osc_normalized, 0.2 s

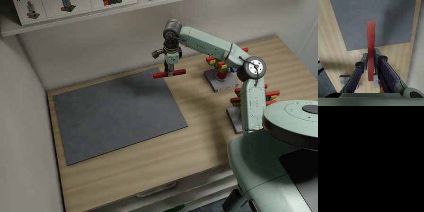R 747 158 249, 0 0 -100, 99 -12 0, 15. Base. Camera -98 515 1250, 55 -20 -81, -32 -95 1

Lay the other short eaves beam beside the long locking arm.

[0.089, -0.278, 0.032, 0.009, -0.002, 0.035, 1.00, 0.000, 0.000, 0.000]
